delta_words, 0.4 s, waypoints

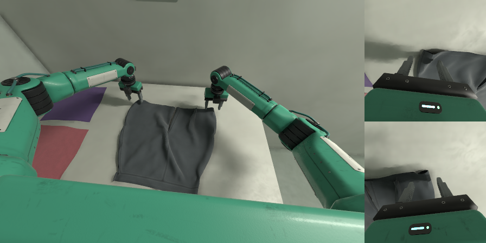R 169 630 544, 0 100 0, 100 0 -6, 61. L -272 635 608, -1 100 -1, 96 0 -27, 65. Base. Head 6 54. Camera 1483, 0 82 58, 100 0 0

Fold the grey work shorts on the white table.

R left 1 down 32 L right 2 down 32 near 1 tipaway 0 open 1 B500500500 E500500
